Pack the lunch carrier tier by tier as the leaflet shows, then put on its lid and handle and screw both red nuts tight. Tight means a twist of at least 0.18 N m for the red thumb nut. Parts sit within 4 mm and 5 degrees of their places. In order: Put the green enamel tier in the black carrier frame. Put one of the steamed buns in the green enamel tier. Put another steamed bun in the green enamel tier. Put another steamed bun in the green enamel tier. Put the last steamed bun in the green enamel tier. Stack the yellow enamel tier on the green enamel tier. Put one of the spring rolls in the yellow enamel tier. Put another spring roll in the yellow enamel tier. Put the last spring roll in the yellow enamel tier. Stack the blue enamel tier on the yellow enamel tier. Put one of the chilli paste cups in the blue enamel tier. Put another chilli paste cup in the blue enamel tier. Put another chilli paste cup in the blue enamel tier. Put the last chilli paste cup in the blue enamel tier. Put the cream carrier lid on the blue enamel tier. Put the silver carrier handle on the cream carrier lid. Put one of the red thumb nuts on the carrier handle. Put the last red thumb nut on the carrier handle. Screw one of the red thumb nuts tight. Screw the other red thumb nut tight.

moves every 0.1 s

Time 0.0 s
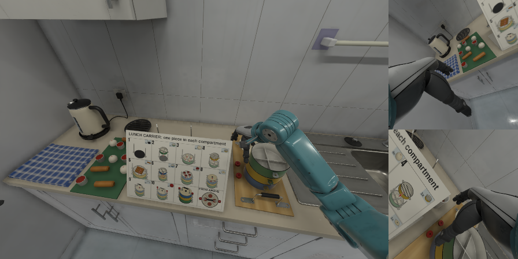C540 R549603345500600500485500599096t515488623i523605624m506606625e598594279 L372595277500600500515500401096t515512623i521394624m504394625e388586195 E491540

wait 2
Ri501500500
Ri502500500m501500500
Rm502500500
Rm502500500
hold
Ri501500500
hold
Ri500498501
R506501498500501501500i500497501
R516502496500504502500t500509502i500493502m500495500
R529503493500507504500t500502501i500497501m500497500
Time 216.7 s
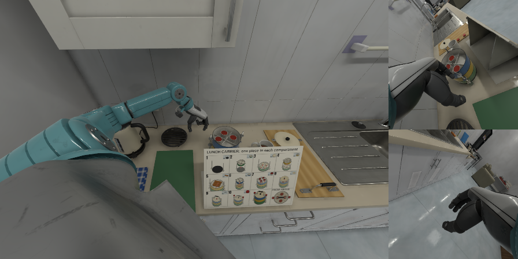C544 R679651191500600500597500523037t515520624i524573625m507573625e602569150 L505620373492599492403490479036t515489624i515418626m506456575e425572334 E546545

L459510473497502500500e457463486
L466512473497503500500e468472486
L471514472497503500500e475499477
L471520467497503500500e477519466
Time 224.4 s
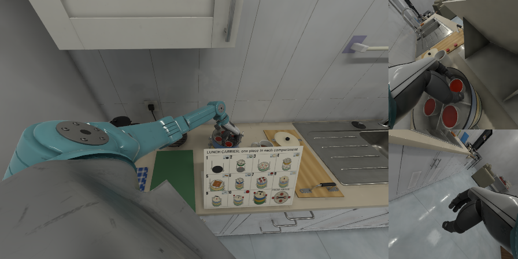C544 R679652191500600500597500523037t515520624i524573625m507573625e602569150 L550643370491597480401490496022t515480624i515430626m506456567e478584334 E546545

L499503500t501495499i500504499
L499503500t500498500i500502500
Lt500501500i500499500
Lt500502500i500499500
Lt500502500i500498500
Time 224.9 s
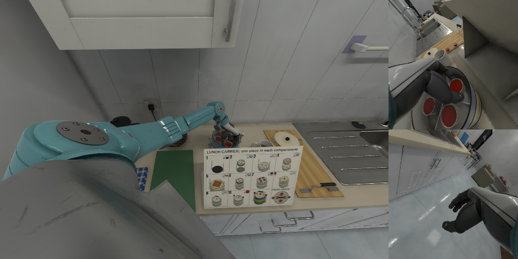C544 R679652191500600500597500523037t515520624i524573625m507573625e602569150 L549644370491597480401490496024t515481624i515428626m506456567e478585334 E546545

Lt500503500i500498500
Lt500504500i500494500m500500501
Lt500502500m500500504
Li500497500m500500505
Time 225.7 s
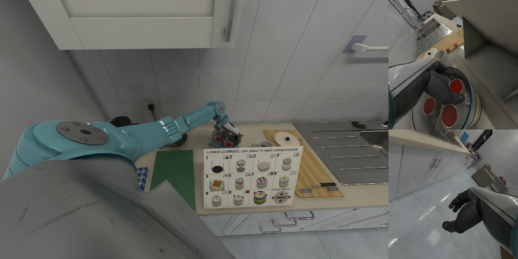C544 R679652191500600500597500523037t515520624i524573625m507573625e602569150 L549642370491597480401490496029t515484624i515423626m506456574e477585335 E546545

L501462500
L505453500501499499500
L517453500505497498500
L530459500508496497500
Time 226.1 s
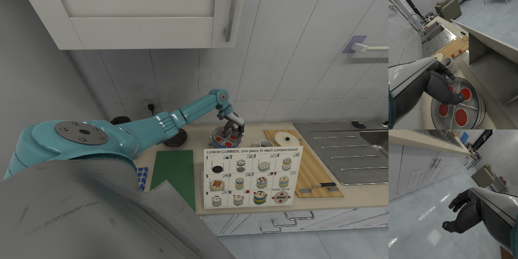C544 R679652191500600500597500523037t515520624i524573625m507573625e602569150 L552625370493598483401492494029t515484624i515423626m506456574e475581338 E546545

L539469500510495496500
L541479500511495496500
L534487500510496496500
L523491500507497497500
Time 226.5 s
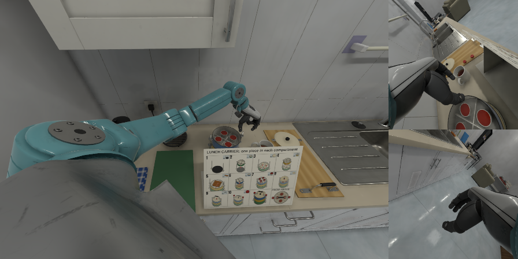C544 R679652191500600500597500523037t515520624i524573625m507573625e601569150 L568615370499600497401498487029t515484624i515423626m506456574e483579337 E546545

L512495500
hold
hold
hold
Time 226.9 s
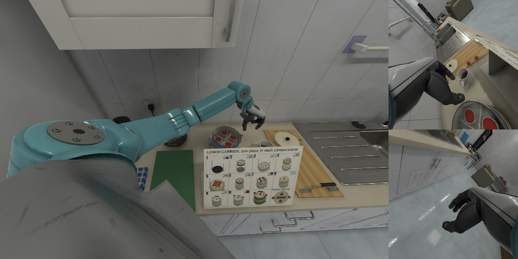C544 R679652191500600500597500523037t515520624i524573625m507573625e602569150 L571614370500600500401500485029t515484624i515423626m506456574e485578337 E546545

L491502508500498501500t500501500i500499500
L481505517500496502500
L470508526499495503500
L463510532499494504500
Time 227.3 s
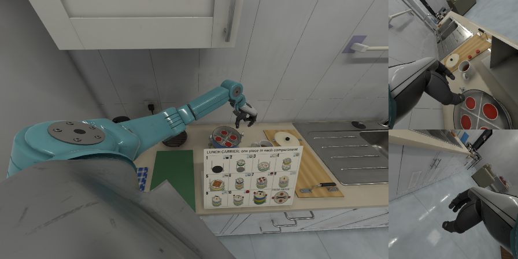C544 R679652191500600500597500523037t515520624i524573625m507573625e602569150 L562616378497600499402497480030t515484624i515422626m506456574e481578338 E546545

L460511535499493505500
L462515533499493505500
L471523525499494504500
L482530516
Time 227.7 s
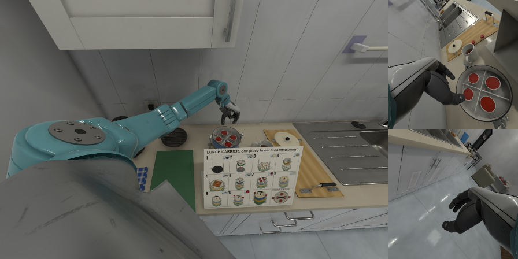C544 R679652191500600500597500523037t515520624i524573625m507573625e602569150 L548624390491600497405490471030t515484624i515422626m506456574e476577340 E546545

L492531507
L498526502501499501500
L500515500
hold
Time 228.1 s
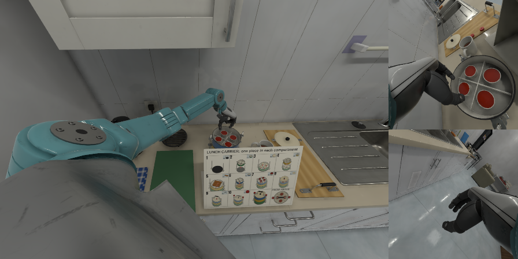C544 R679652191500600500597500523037t515520624i524573625m507573625e602569150 L547633391490599497405490470030t515484624i515422626m506456574e477579339 E546545

hold
L500500500
hold
L500504500
L500512500
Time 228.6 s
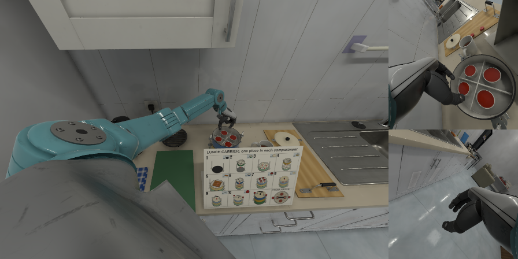C544 R679652191500600500597500523037t515520624i524573625m507573625e602569150 L547634391490599497405490470030t515484624i515422626m506456574e477579339 E546545

L500518500
L500519500
L500517500
L500516500
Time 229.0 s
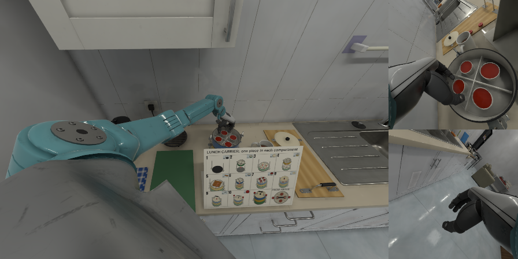C544 R679652191500600500597500523037t515520624i524573625m507573625e602569150 L547642391490599497405490470030t515484624i515422626m506456574e479580337 E546545

L501512500
L500506500
L499503500500500500500m500500501
hold
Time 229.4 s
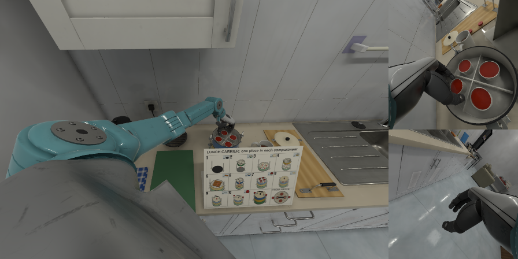C544 R679652191500600500597500523037t515520624i524573625m507573625e602569151 L547643391491600497405491470030t515484624i515422626m506457574e481580337 E546545

Lt500495500i500506500
hold
Lt500495500i500506500
Lt500496500i500506500
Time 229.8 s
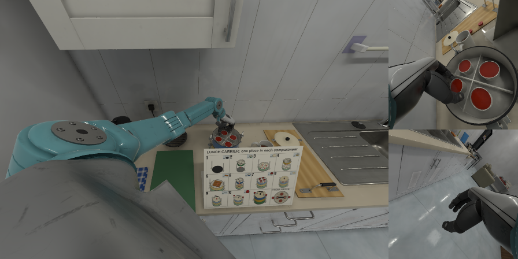C544 R679652191500600500597500523037t515520624i524573625m507573625e602569151 L547643391491600498405491470023t515480624i515427626m506457574e480581337 E546545

Lt500499500i500506500
Lt501497499i501504499
Lt501496499i501504499m500500497
Lt501492499i501506499
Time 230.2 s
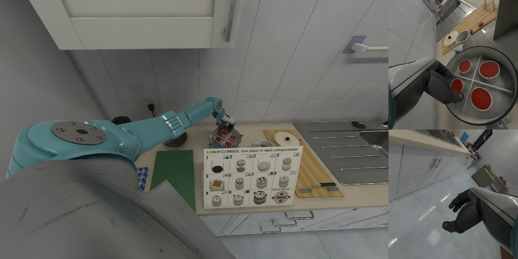C544 R679652191500600500597500523037t515520624i524573625m507573625e602569151 L547643391491600498405491470022t515480624i515429626m506457572e480581337 E546545

Lt500493499m500500497
Lm500500497
hold
L499502500
Lm500499498
hold
L499501500
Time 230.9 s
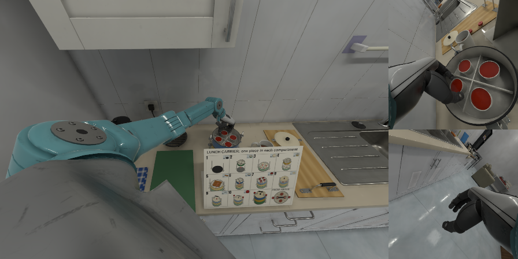C544 R679652191500600500597500523037t515520624i524573625m507573625e602569150 L547644391491600497405491470022t515480624i515429626m506456567e481580337 E546545

L498500499
L497500499
L497501500t500495500
L498502500m500500501
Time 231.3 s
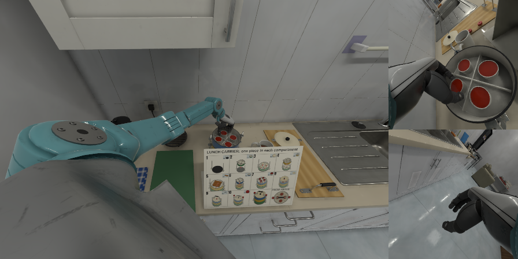C544 R679652191500600500597500523037t515520624i524573625m507573625e602569150 L547643391491600497405490470022t515480624i515429626m506456567e480581337 E546545

Lt500496500i500504499
Lt500499500i500501500m500501500
Lt500500499i500499500m500500499
Lt500501499i500499500
Lt500502500i500498500
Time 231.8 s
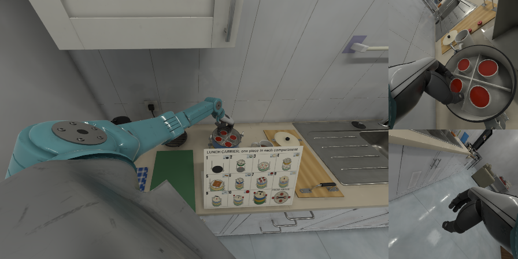C544 R679652191500600500597500523037t515520624i524573625m507573625e602569150 L546644391490599497405490470024t515481624i515428626m506456567e480581337 E546545

Lt500503500i500498500
Lt500504500i500494500m500500501
Lt500502500m500500504
Li500497499m500500505
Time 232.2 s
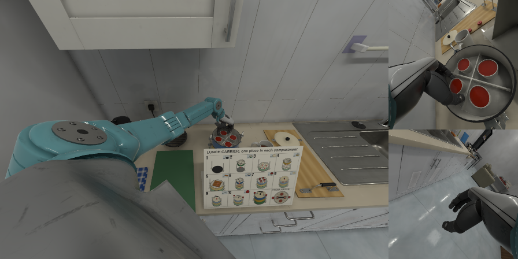C544 R679652191500600500597500523037t515520624i524573625m507573625e602569150 L546644391490599497405490470030t515484624i515422626m506456569e480581337 E546545

Lm500500505
L500498500m500500503
L500490500m500500503
L500478500m500500503
